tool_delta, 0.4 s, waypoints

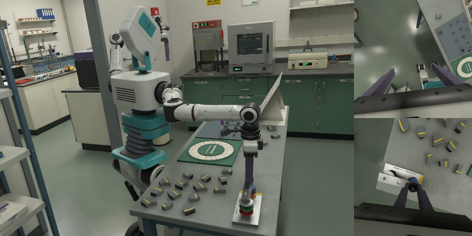R 215 586 947, -3 100 3, 18 -3 98, 29. L -138 243 2001, 0 100 0, 72 0 -69, 128. Base. Camera 1519, -3 32 95, 100 10 0

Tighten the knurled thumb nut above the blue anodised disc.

R499500500503496500510 L501501500 B500500501
